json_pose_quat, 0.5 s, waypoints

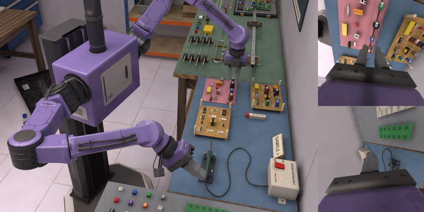R 597 -242 953, 74 21 -64, -62 -17 -77, 0. L 480 401 908, 0 0 -100, 94 34 0, 25. Base. Camera 835 -920 1748, -39 70 -60, 87 49 -1
{"right": {"position": [0.597, -0.242, 0.953], "rotation": [0.339, -0.721, 0.548, -0.255], "gripper": 0.000}, "left": {"position": [0.480, 0.401, 0.908], "rotation": [0.001, 0.576, 0.817, 0.000], "gripper": 0.025}, "base": [0.000, 0.000, 0.000]}

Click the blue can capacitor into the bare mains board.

{"right": {"position": [0.594, -0.246, 0.953], "rotation": [0.336, -0.721, 0.549, -0.255]}, "left": {"position": [0.480, 0.409, 0.835], "rotation": [0.000, 0.605, 0.796, 0.000]}}
